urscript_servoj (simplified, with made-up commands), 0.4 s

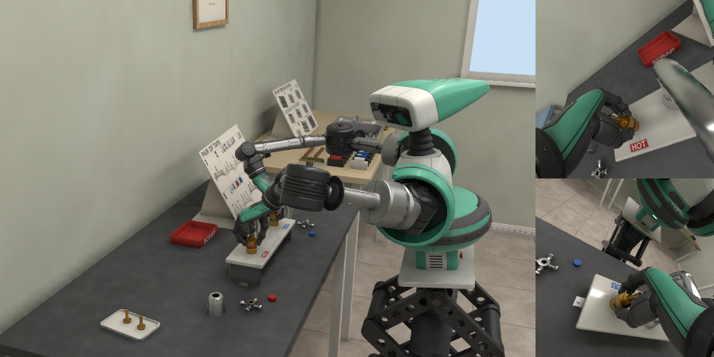R joints 100 25 -94 67 124 -106 -120, 489 -104 106, 0 1 -100, -97 24 0, 22, tips 15 28 124, 24 64 125, 6 65 125, -10 43 56, -22 42 51. L joints 124 43 -118 123 61 -69 94, 489 104 107, 0 -1 -100, -99 -11 0, 21, tips 15 -29 124, 24 -64 125, 6 -66 126, -10 -43 56, -22 -42 51. Torso joints 218. Base. Camera -2 1510 812, 29 -90 -33, -95 -31 2
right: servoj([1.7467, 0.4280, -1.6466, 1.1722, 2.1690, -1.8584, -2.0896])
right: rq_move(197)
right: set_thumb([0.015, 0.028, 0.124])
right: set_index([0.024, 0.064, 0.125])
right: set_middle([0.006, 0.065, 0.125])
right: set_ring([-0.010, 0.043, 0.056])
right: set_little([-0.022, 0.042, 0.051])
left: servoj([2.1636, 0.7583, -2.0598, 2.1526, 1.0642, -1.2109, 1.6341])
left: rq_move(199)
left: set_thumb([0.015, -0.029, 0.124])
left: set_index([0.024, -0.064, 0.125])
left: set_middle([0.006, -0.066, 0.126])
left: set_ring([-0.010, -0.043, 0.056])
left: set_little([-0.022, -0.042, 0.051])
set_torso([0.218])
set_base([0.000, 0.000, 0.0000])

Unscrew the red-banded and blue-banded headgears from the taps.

right: servoj([1.8670, 0.2585, -1.8514, 1.1668, 2.0349, -2.0087, -2.7446])
right: rq_move(238)
right: set_thumb([0.015, 0.055, 0.114])
right: set_index([0.021, 0.050, 0.121])
right: set_middle([0.006, 0.052, 0.120])
right: set_ring([-0.011, 0.042, 0.056])
right: set_little([-0.021, 0.041, 0.051])
left: servoj([2.1226, 0.4728, -2.0165, 1.9274, 1.3195, -1.6239, 2.2704])
left: rq_move(240)
left: set_thumb([0.015, -0.048, 0.118])
left: set_index([0.022, -0.056, 0.122])
left: set_middle([0.006, -0.056, 0.122])
set_torso([0.220])
set_base([0.000, 0.000, 0.0003])
